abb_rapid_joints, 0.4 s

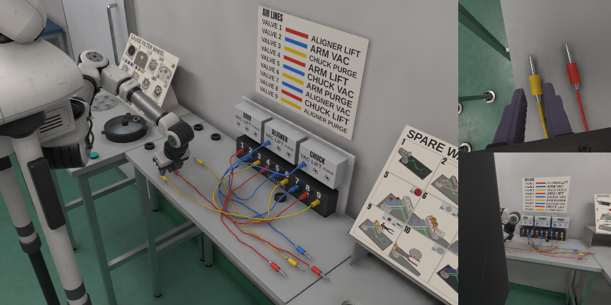R joints -54 103 110 136 102 96 -167, 570 54 50, 4 49 -87, 100 -10 -1, 20. Torso joints 687. Camera -101 -963 917, 57 60 -55, 72 -69 -1
MoveAbsJ [-53.7,103.1,109.6,136.1,101.6,96.0,-166.6], vmax, fine, tool0;
g_MoveTo 19.6;
Set_torso [686.7];

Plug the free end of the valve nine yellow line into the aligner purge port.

MoveAbsJ [-54.2,101.3,113.7,135.0,105.9,94.3,-166.3], vmax, fine, tool0;
